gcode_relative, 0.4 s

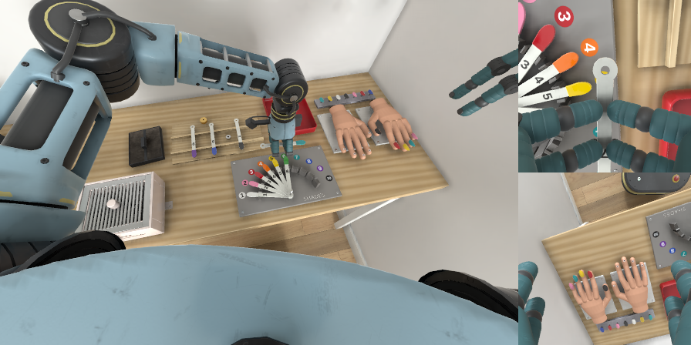R 385 -352 1163, 0 0 -100, 0 100 0, 112, tips 19 -66 131, 19 66 131, -19 66 131, -19 -66 131. L 456 -16 895, 0 0 -100, 98 21 0, 2, tips 19 9 109, 19 -9 109, -19 -9 109, -19 9 109. Base. Head 6 63. Camera 116 5 1377, 45 5 -89, 11 -99 0

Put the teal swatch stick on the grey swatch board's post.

T2 G91 G1 X-54.6 Y-41.6 Z-4.9 A0.2 B-0.4 C42.2 S0.0
